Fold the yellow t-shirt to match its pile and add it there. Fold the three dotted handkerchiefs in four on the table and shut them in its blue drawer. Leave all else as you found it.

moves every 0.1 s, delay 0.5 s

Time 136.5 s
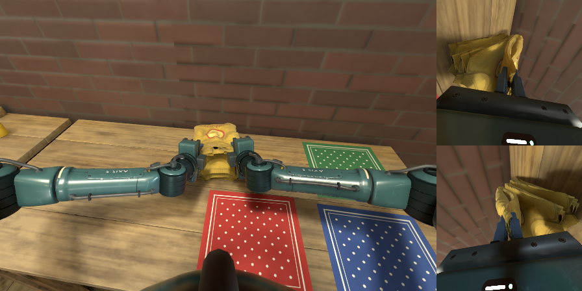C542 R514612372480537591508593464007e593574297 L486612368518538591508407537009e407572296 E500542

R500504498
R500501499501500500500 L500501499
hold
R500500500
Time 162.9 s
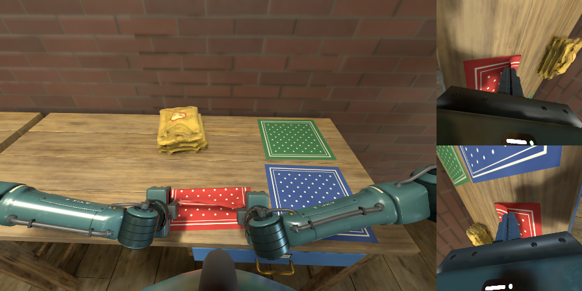C542 R523631325501569572500572431002e595573297 L465632330501569572501428569002e395566290 E500542

hold
hold
hold
hold
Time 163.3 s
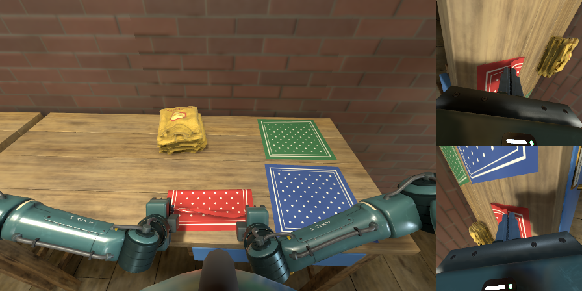C542 R523634322501564576500577436002e593577296 L465634328500564576500424564002e396570289 E500542

hold
hold
R500500500500500500510 L500499500500500500510
R500499500500500500508 L500499500500500500508
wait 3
R500500499
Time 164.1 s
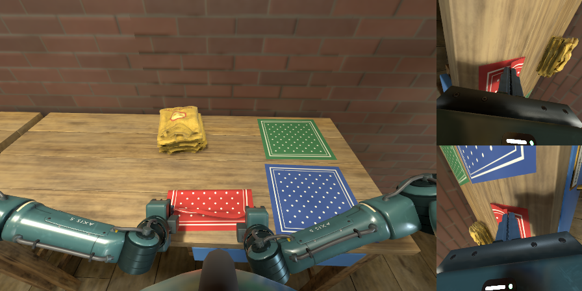C542 R523634323501564577500577436004e593577296 L466634328500565576500424565003e396570289 E500542

R500500496 L500500496
R500500493 L500499492
R500500492 L500500490
R500500492 L500500490
R500500492 L500500490
R500500491 L500500490
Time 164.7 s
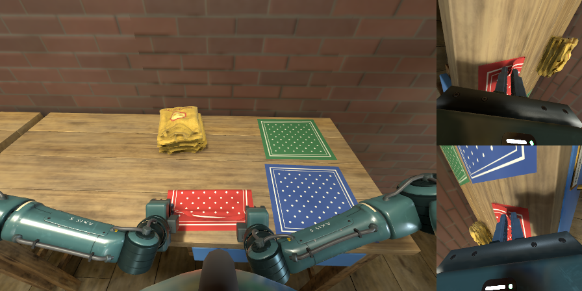C542 R523634322501564577500577436009e593577296 L465634327500564576500424564009e396570289 E500542

R500500491 L499500490
R500500492 L500500490
R500500492 L500500490
R499500492 L500500490
